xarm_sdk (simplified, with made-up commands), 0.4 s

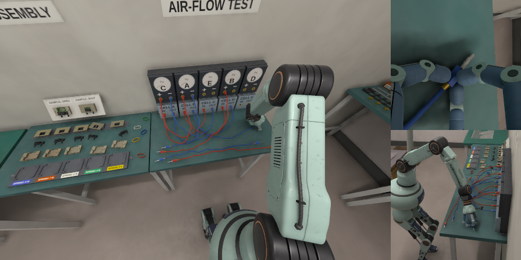R 524 -315 9, 28 -55 -79, -60 -74 30, 10, tips 0 -15 132, 9 5 131, -12 8 133. Base. Head -10 54. Camera 46 198 692, 58 -10 -81, -17 -98 0
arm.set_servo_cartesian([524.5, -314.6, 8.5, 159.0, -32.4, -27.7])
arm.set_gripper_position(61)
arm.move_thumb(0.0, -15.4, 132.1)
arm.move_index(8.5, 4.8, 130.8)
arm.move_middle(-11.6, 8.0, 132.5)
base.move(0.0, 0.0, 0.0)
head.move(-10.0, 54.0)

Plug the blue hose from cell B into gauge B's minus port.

arm.set_servo_cartesian([524.6, -315.5, 22.6, 158.6, -32.4, -27.5])
arm.set_gripper_position(0)
arm.move_thumb(0.0, -12.7, 131.0)
arm.move_index(8.9, 5.2, 132.1)
arm.move_middle(-8.6, 4.0, 130.6)
base.move(-0.1, 0.0, 0.0)
head.move(-10.1, 53.9)
